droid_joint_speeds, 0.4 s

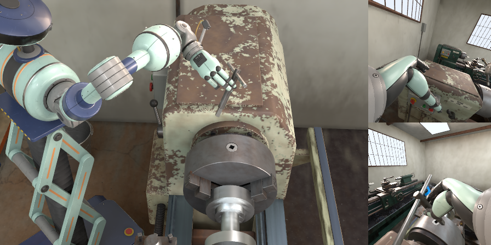R joints 5 138 2 115 -107 103 -31, 400 -577 133, 37 -58 -73, -52 -78 36, 12, tips 15 30 124, 23 56 125, 7 58 125, -10 43 55. L joints 100 38 -35 119 92 -85 91, 390 45 219, -5 -76 -65, -98 17 -12, 96, tips 15 12 123, 21 -106 124, 4 -106 125, -13 -107 122. Torso joints 490. Camera -443 -1334 1101, 47 53 -71, 75 -67 -1

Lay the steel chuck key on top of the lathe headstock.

[-0.30, 0.01, 0.40, -0.19, 0.15, 0.03, -0.66, 1.00, 0.000, 0.000, 0.000, 0.000, 0.000, 0.000, 0.000, 0.000, 0.000, 0.000, 0.000, 0.000, 0.00, -0.01, 0.00, 0.00, 0.00, 0.00, 0.00, 0.00, 0.000, 0.000, 0.000, 0.000, 0.000, 0.000, 0.000, 0.000, 0.000, 0.000, 0.000, 0.000, 0.000]
